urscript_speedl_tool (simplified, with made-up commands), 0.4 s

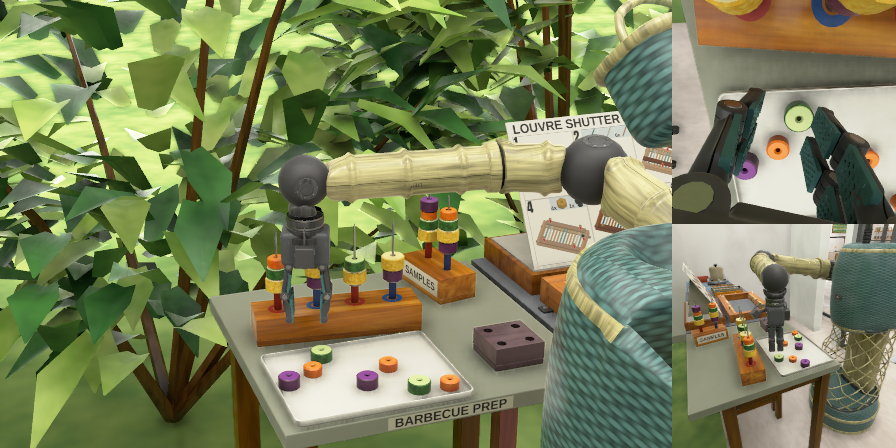R -59 793 1710, 0 100 1, 100 0 -3, 45. Camera 891, 0 35 94, 100 1 0

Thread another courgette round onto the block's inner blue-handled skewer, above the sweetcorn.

speedl(in_tool([-0.030, 0.051, 0.090, 0.00, -0.01, -0.03]), a=5)
rq_move(152)
